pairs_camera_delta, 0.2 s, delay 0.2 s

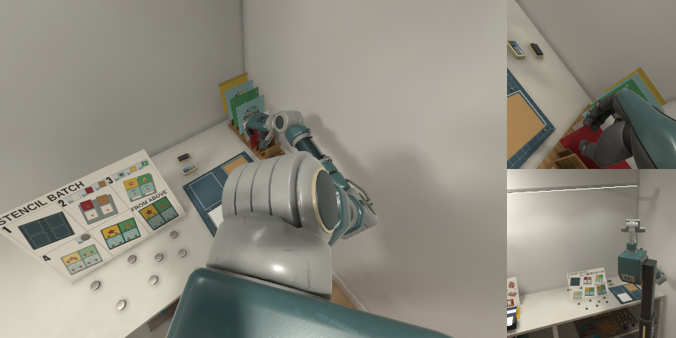R 7 -135 840, -6 33 94, -79 -59 16, 20, tips 15 29 125, 23 64 125, 6 64 125, -10 41 66, -21 39 60. Base. Head -77 57. Camera 786, 0 -55 -84

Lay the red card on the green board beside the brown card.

position x=+34 y=-71 z=+25 rotation rx=+2.0 ry=-3.5 rz=+18.3 grip=-1 thumb thumb_x=+0 thumb_y=+0 thumb_z=+0 ring ring_x=+0 ring_y=+0 ring_z=-1 little little_x=+0 little_y=+0 little_z=+0 | base forward=+0 left=+0 turn_left=+0.0
